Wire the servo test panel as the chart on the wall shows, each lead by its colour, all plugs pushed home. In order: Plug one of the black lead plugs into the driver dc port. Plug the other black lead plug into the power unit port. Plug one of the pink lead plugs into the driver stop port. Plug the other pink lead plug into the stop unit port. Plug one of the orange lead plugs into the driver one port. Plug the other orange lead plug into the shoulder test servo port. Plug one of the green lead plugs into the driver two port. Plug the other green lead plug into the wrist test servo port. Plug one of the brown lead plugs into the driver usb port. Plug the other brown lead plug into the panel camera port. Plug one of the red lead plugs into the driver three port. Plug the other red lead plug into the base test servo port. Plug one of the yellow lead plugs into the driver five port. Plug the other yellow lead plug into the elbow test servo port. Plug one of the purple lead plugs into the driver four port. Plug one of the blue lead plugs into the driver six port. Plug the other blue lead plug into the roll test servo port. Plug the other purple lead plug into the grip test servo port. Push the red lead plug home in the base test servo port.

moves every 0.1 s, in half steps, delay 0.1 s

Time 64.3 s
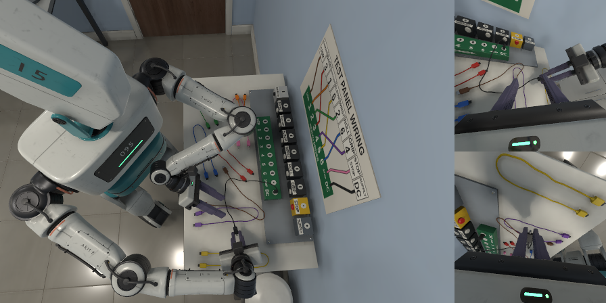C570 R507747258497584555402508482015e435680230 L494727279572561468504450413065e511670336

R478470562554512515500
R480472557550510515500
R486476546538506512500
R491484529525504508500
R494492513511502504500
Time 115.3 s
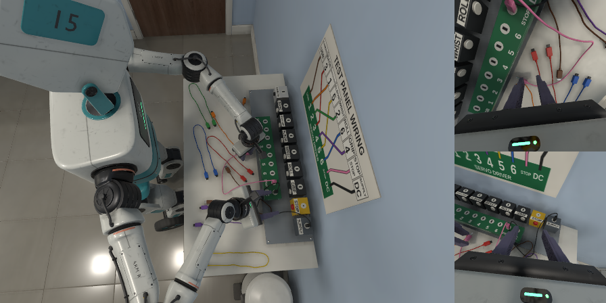C570 R540726282569570519527500404064e458662206 L520755339500600500425500434033e471676395

hold
hold
hold
hold
L505506506500486500494
L511512512500468500500
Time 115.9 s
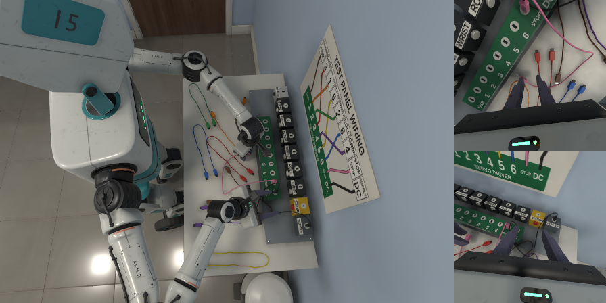C570 R540726282569570519526500404064e458662206 L520753339500600500433500426033e471676395

L517520518500448500500
L521524521500434500500
L522526524500430500500
L523526522500434500500
L516528516501452498500
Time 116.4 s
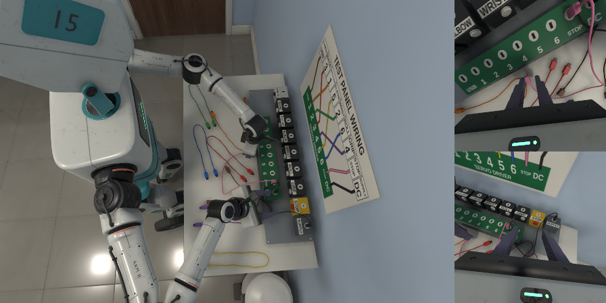C570 R540726282569570519526500404064e458662206 L525759344499600500477500403027e470679394

L510530509501474498500
L505526504500488500500
L500520500
L500510500
L500502500501502498500
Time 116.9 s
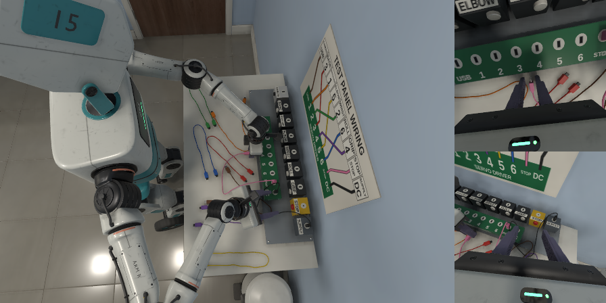C570 R540726282569570519526500404064e458662206 L527766346499600500502500400027e470682391

hold
hold
L502492501500500500506
L500482500
L494468500
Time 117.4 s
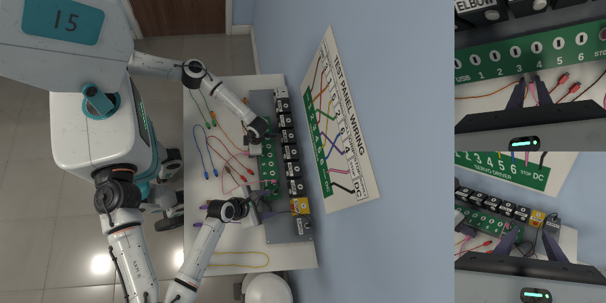C570 R540726282569570519526500404064e458662206 L527766346500600500502500400027e470682392

L487458500
L481450500
L477450499
L481464500
L485478502
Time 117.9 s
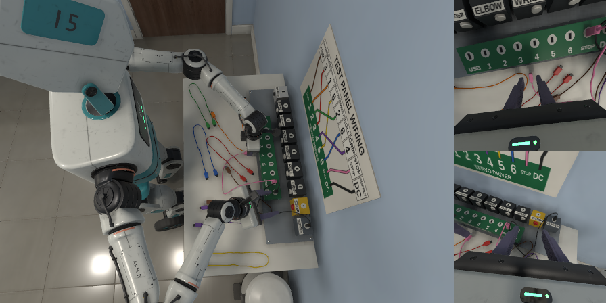C570 R540726282569570519526500404064e458662206 L523754346501600500502500400033e471677399

L492488500
hold
hold
hold
hold
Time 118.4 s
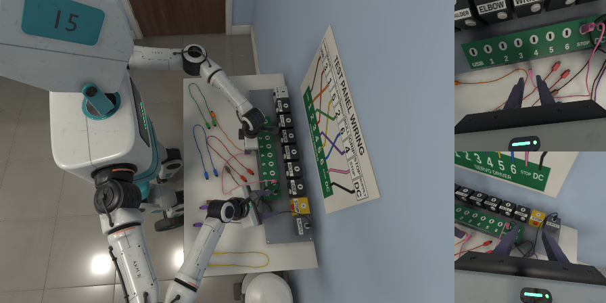C570 R540726282569570519526500404064e458662206 L522751346500600500502500400033e471675401

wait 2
L506512500
L515526498
L521540498
L526546498
L519546500
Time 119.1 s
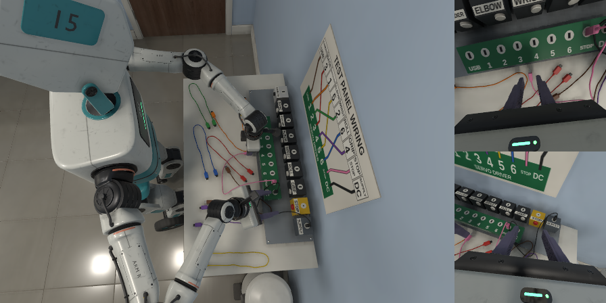C570 R540726282569570519526500404064e458662206 L524756346500600500502500400033e471678397

L513540500
L506530500
L502518501
L500508500
L500502500
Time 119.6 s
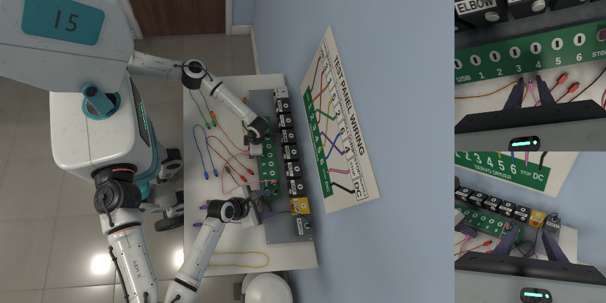C570 R540726282569570519526500404064e458662206 L527766346500600500502500400033e470682391

hold
hold
L500500500500500500467
hold
hold
hold
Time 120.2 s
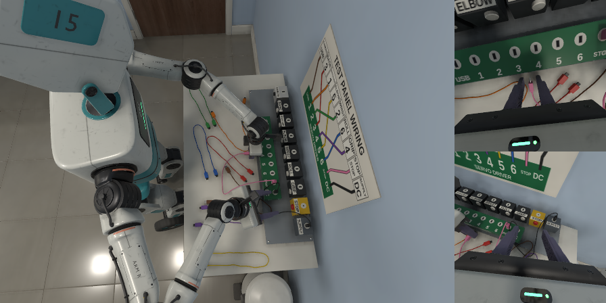C570 R540726282569570519526500404064e458662206 L527766346500600500502500400021e470682391

hold
hold
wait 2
R494500506499490502500 L500490500500498500500
R485502514501478504500 L499478497496496501500
R472504523502460507500 L497466491487486500500
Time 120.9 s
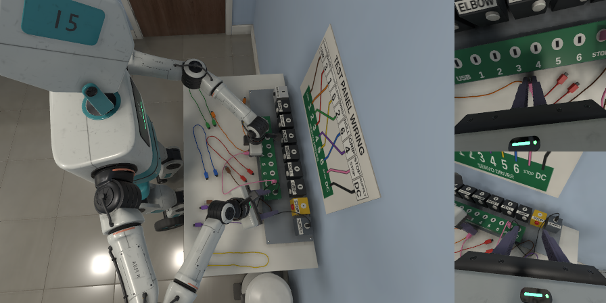C570 R539726284567571522532500405064e457662205 L527764345500600500503500400011e470682391

R461504530502446507500 L492460485479472502500
R456502532505440504500 L490460478469462505500
R456502534506440500500 L489462474462456507500
R458502533509442499500 L489464474461454511500
R456502532511442497500 L489466474460456513500
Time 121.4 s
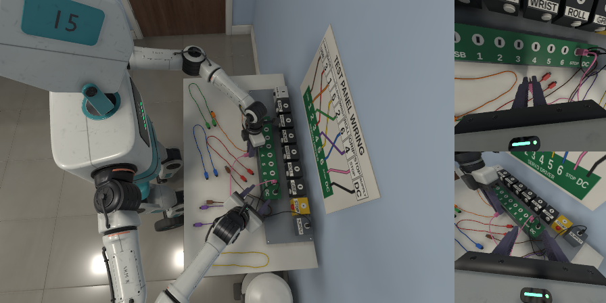C570 R528727292545572554573505432064e447665202 L525754340501597474534475409011e469681405

R456500532513442493500 L486470472459458517500
R454500532515442492500 L482472469461458519500
R452498533518442491500 L482476465459458523500
R453496531523444488500 L479482460458460529500
R458496529523450488500 L476486457454462532500
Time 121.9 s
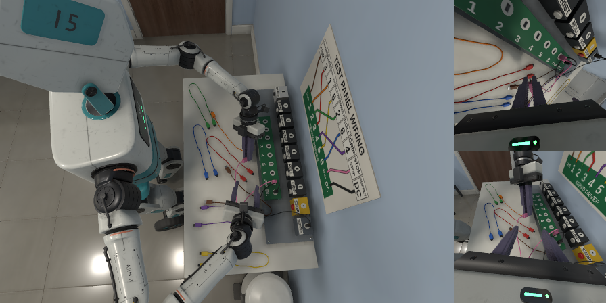C570 R516727300513560579598505480064e450665203 L521746331502580441572457445011e462689419

R469496520518462491500 L476486457456462534500
R481496513513478493500 L475484459455466536500
R490498505505490497500 L475482459454470540500
L475482461455472543500
R500500500500500500500 L474484463457476543500
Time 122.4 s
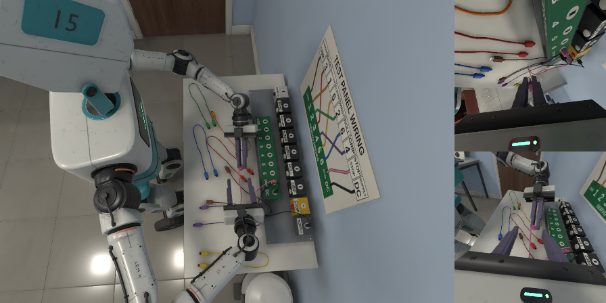C570 R510726304495550586600500505064e456664205 L514742320504550413596474489011e452704424

L479486466461482538500
L485488474471488526500
L490492486483494516500
L495496494493498508500
hold
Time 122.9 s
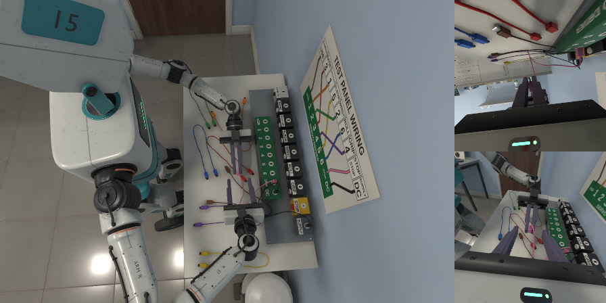C570 R510726304496550587600500505064e456664205 L510739313505526404600500506011e444716421

hold
hold
R500508513
R500516527
R498524539499498502500
R499524544
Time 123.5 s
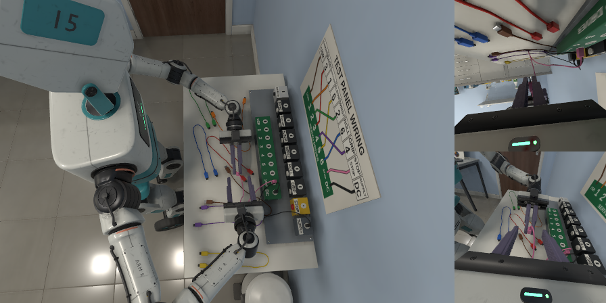C570 R510728307495550587600500505064e459664206 L510739313505526404600500505011e444716421

R500520534
R498512520
hold
R499500502
hold
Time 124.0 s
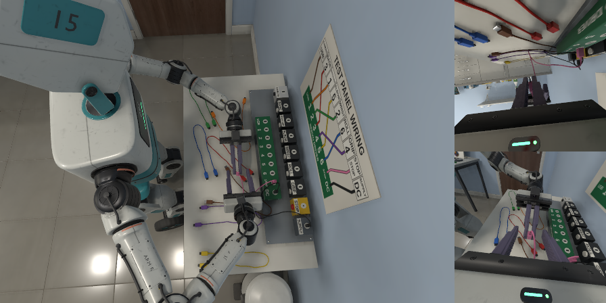C570 R509732314494550586600501506064e466664210 L510739313505526404600500505011e444716421

R500500500500500500460
R500500500500500500460
R500500500500500500460
hold
R500500500500500500460
R500500500500500500469
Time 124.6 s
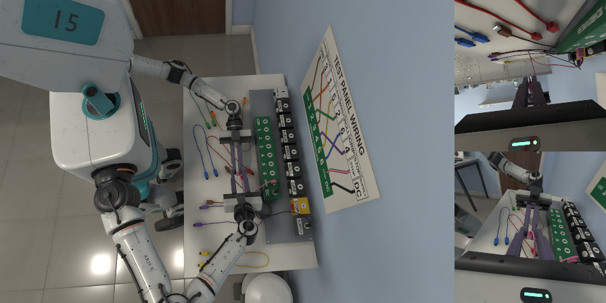C570 R510732314494550586600501506020e465664210 L510739313505526404600500505011e444716421

hold
hold
hold
hold
L500500500500500500522
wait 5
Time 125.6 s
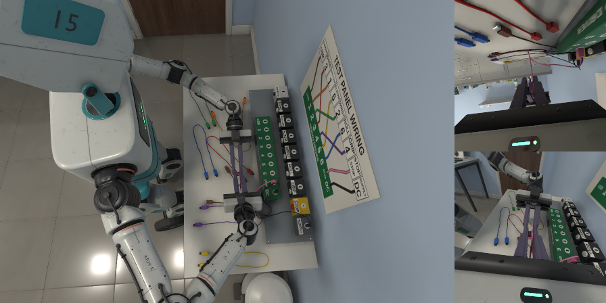C570 R510732314494550586600501506011e466664210 L510739313505526404600500505027e444716421

L500498506
L498496518
R505500497498502499500 L500492540503500499500
R513500493496508501500 L501488565505500497500
R531500482490520505500 L503490583513502498500
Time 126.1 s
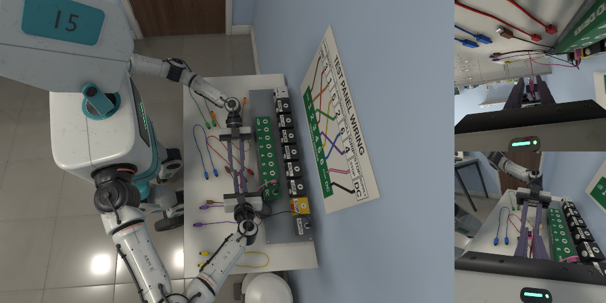C570 R510732314495550586600501505011e465664210 L509738318505527404600500506033e443715424

R556498467482534511500 L508498595526502498500
R577498455477546514500e483494488 L513502600535504496500
R588498448477556514500e485496489 L514506603539504495500
R591498444477560512500e493494496 L515506601539504495500
R591496443481562509500 L517506602539506495500
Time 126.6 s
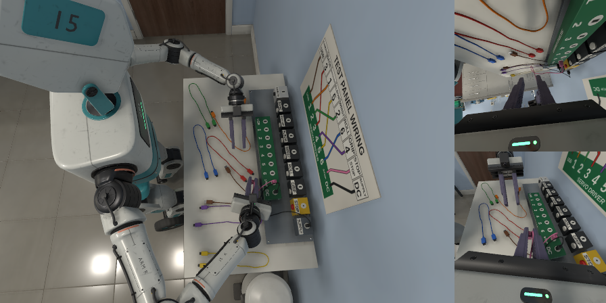C570 R526732305518564574595508470011e462662208 L512737343505550413600495503033e443702439

R591496443483564507500 L516508603539506497500
R591496443486566504500 L516504603540506498500
R588498446489566501500e527494515 L514504603540506498500
R578506453492564500500e534504519 L516504603539506497500
R568516463493562496500e544508526 L515504601539506497500
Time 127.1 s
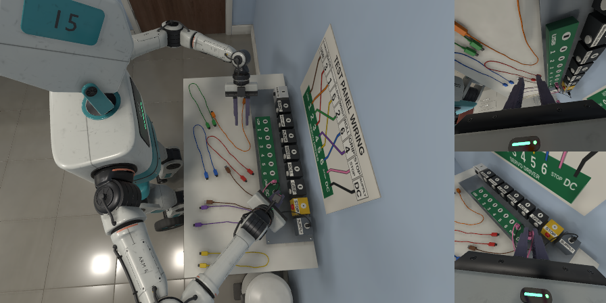C570 R551731289549575544561506421011e465660210 L516738372503578437600492496033e446687446

R558526474494562492500 L514502603539506497500
R549534484497560489500 L515504605540508500500
R538530493499548489500 L515512601542508500500
R524522497500532492500 L513522592542508500500
R509512497499516496500 L510538576540508500500
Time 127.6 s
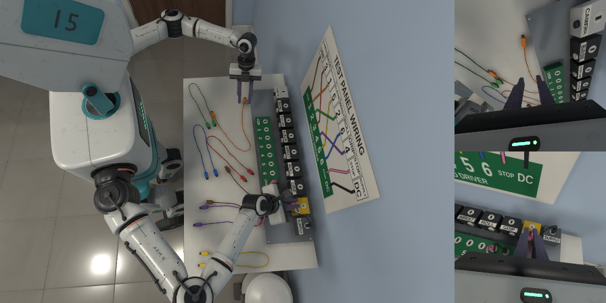C570 R566737283569572509513500401011e479663219 L520740400501595469599494486033e448677447

L507552557538508499500
L507548538530506499500
L504534522519504500500
L500518513510502501500
hold
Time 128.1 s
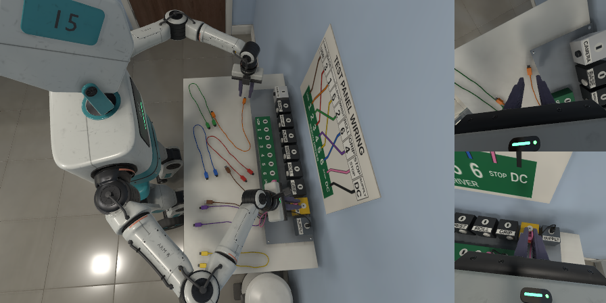C570 R567739283571570504506500400011e481664221 L522751415500600498598499479033e452676443

hold
hold
hold
R515502500 L503512505500500500489
R529504501500502500500 L503526511
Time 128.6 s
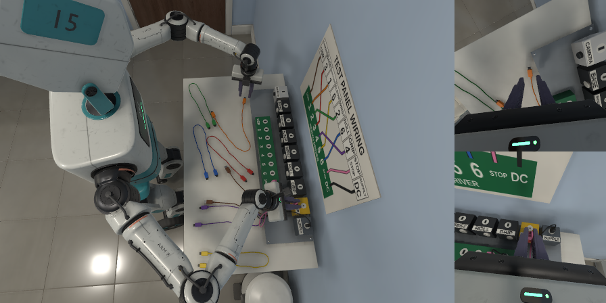C570 R567739283571570504506500400011e481664221 L522752415500600500598500479033e452676443

R539506502 L503542518
R543506503e524492524 L504550522
R535508501e518492522 L503548516
R523508501e510504514 L504540508501500498500
R508512500 L501528503
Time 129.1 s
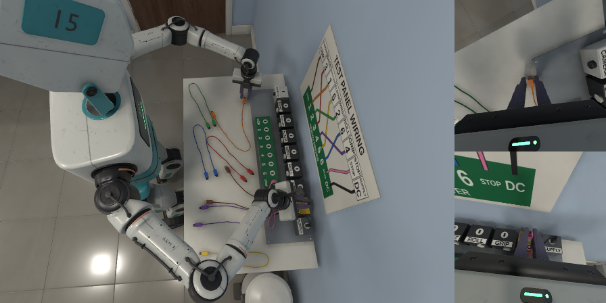C570 R577741283571571503505500400011e486663227 L523764420499600500598501479022e452681441

R503510499 L500518500
R500510500
R502512501
R502512501
R502514501
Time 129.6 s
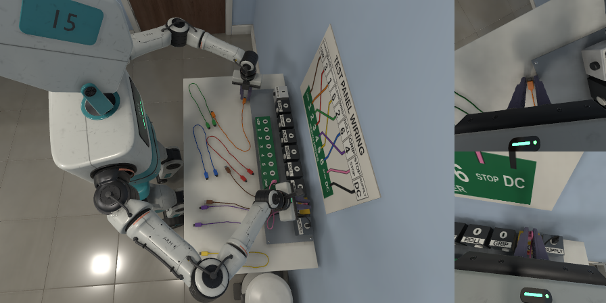C570 R578743283571570504505500400011e487665228 L523765420501600500598499479021e452682441

R500520500499500502500
R498524499
R498526499
R498528499
R498530499 L500514500
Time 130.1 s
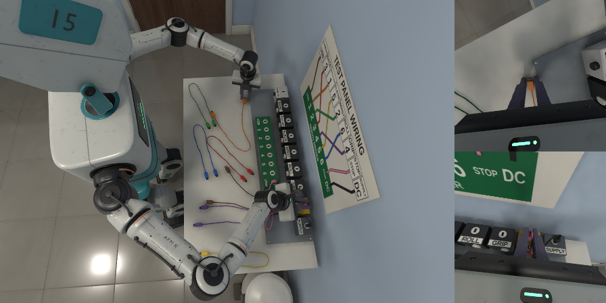C570 R578746283572570504505500400011e487667228 L523765420501600500598499479022e452682441

R498530499
hold
hold
R498518499
R498508499
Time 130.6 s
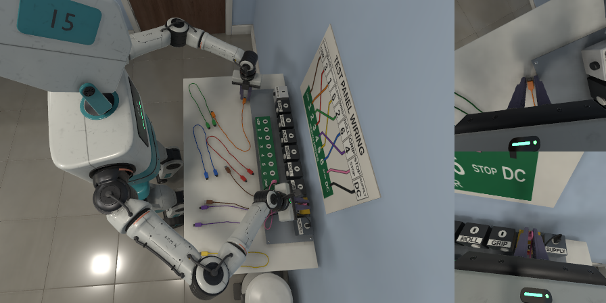C570 R578746283572569503505500400011e487668229 L523765420502600500598499479021e452682441

R498504499
R498500499
hold
hold
R498500499499500502514 L497512501
R498500499499500502513 L496506501
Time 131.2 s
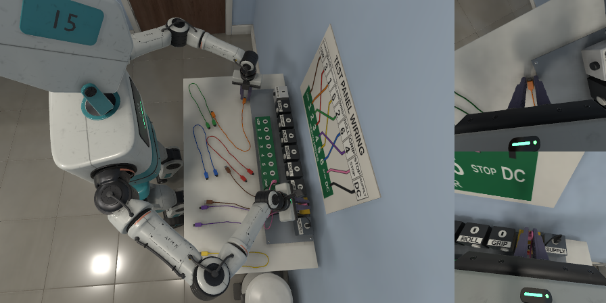C570 R578746283571570504505500400011e487667228 L523765420501600500598499479021e452682441

L493502502
L493504502
L493508502
L498506499
L500506500
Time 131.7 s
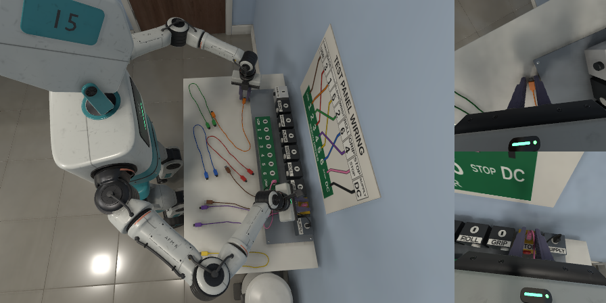C570 R578746283571571504505500400024e487667228 L522766420500600500598500479022e452683442

hold
hold
hold
L500500500500500500478
hold
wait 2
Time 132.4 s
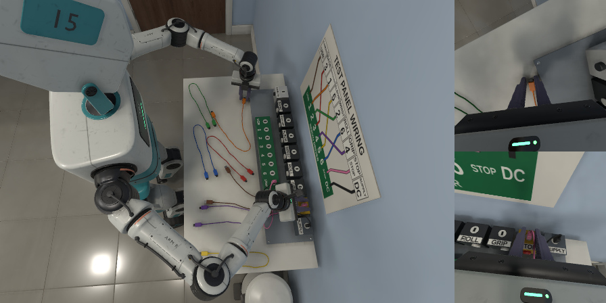C570 R578746283571571504505500400024e487667228 L522767420500600500598500479016e452683441

hold
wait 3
R492492500 L501490498
R484480499 L499478496496498501500
R471460499e485480481 L497464489485496500500
R460446500e477474472 L496454478473496500500
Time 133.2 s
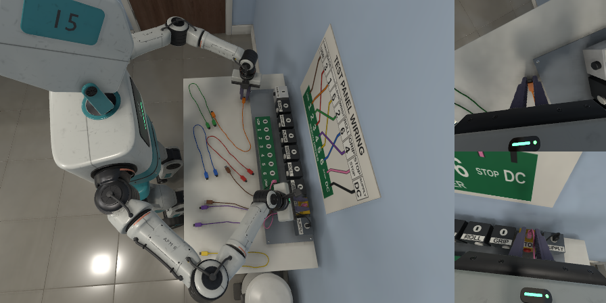C570 R575743283571571504505500400024e486666227 L522763419500600497598499480015e452682442

R450438505 L494448467460494500500
R445438514500500500540 L492448458452492500500
R444454537502500501540 L492454451448490500500
R443474562504500501540e516490517 L492460445445490502500
R446488579504500501540e532492533 L489470440444492504500
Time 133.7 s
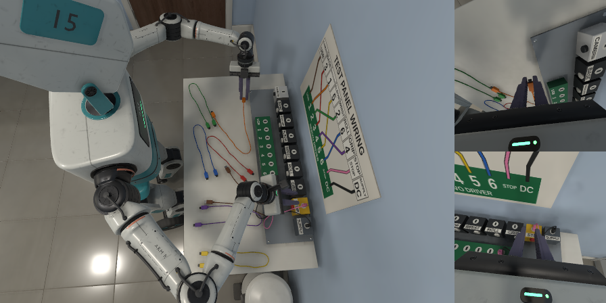C570 R561729289571571505505501400033e480661221 L520750408502591458599493489015e445682448

R445496588504500501520e541496544 L489478436444492504500
R443500589504500499500e544504554 L487482433446492504500
R443500589506500500500e544502560 L487482433446492504500
R445500590506500502500 L487480433446494504500
R444498592504500501500 L487480435446496506500
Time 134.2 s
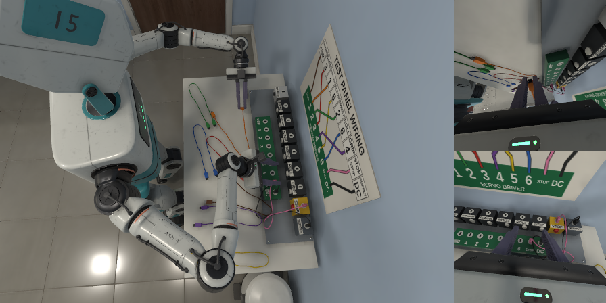C570 R546727313571570508505506400064e491660233 L517744391504558419600494501015e440693448

R442498591504500501500 L487480440448496507500
R443500589506500502500e537508591 L488482446452496506500
R445498590506500500500e533506594 L490486459463498503500
R445498590504500499500e526508598 L495490475477498501500
R445500590504500501500e518512602 L498496487489500501500
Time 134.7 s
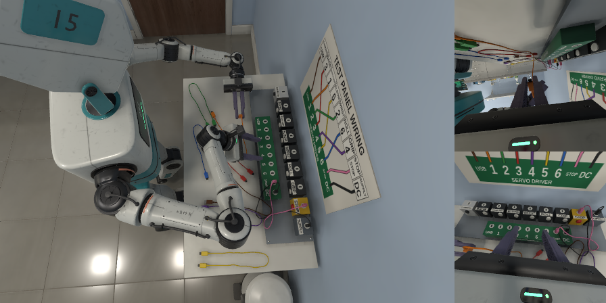C570 R530727338571570511505510401064e501662257 L514739377505520402600499505015e438705441

R445500590506500502500e510512604
R445498590506500500500
R443498589504498499500
R443498587504498499500e487500601
R450498581506500502500e483482593 Le501498498
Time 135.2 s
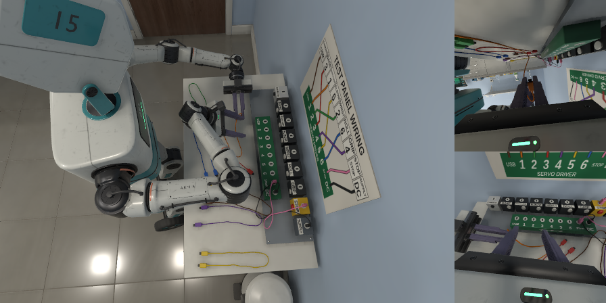C570 R515727362570570514505515401064e504666285 L514739376505517402600500505015e438707440

R462498561504500501500e485486569
R474498542504498501500
R487498521
hold
L500500500
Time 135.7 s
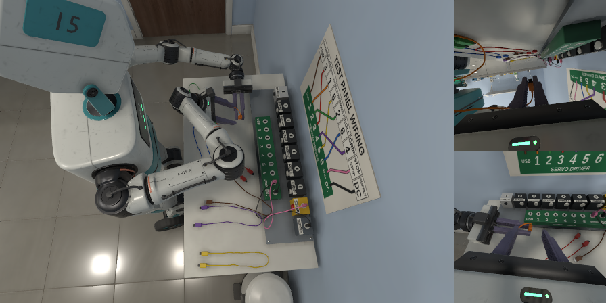C570 R507726374570570516505517402064e500664302 L514739376505517402600500505015e438708440

hold
hold
hold
hold
hold
